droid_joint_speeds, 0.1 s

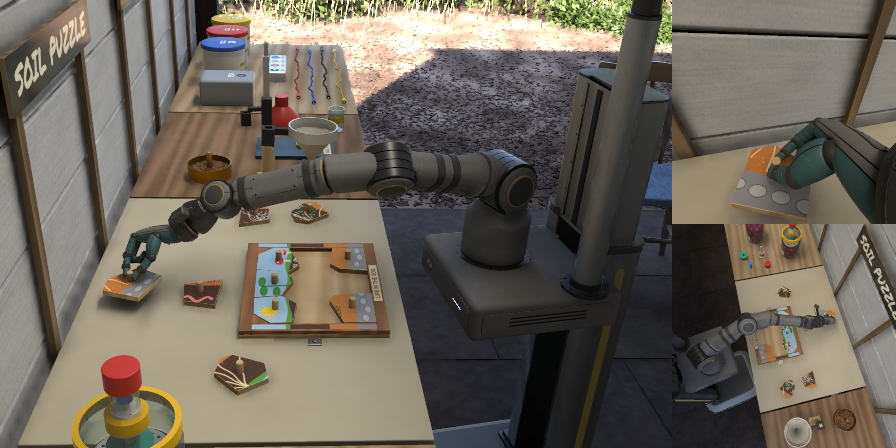R joints -16 71 -45 51 86 23 9, 778 -11 902, 49 50 -72, 71 -70 0, 2, tips 13 28 104, 13 48 105, 5 37 57. Torso joints 522. Base. Camera 693 1216 1630, -21 -86 -46, -97 22 3

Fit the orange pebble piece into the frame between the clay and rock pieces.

[-0.01, -0.08, -0.05, 0.01, -0.11, 0.07, 0.11, 1.00, 0.000, 0.000, 0.000, 0.000, 0.000, 0.000, 0.000, 0.000, 0.000, 0.000, 0.000, 0.000, 0.00]
